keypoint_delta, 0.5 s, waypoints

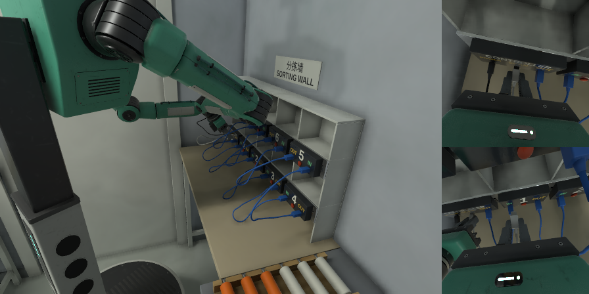R 45 436 1082, 55 82 16, 28 0 -96, 15. L 44 495 1228, 56 81 17, 29 0 -96, 15. Base. Camera 605, 0 42 91, 100 -1 0

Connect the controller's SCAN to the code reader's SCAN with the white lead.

R499500500505500486497499515 L507500503495500513504500485 B500500500
